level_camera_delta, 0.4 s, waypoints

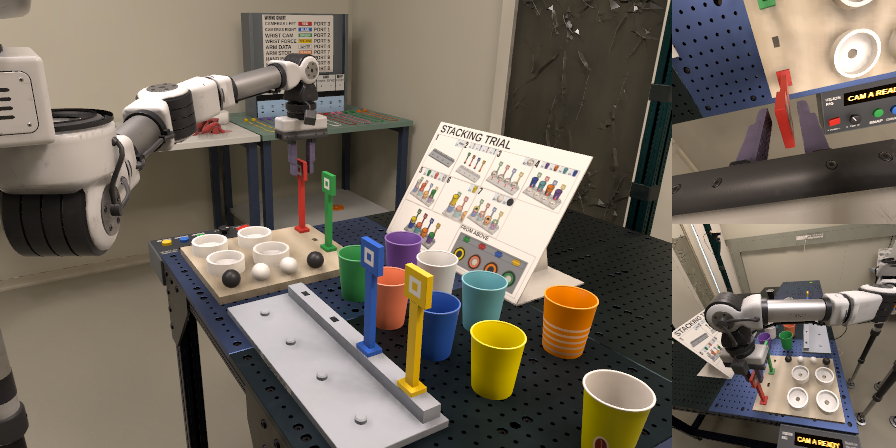R -78 322 1245, 0 100 0, -87 0 -50, 30. Base. Camera 492, 0 35 94, 100 -1 0

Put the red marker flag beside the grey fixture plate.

R499504500500500500500 B500500500
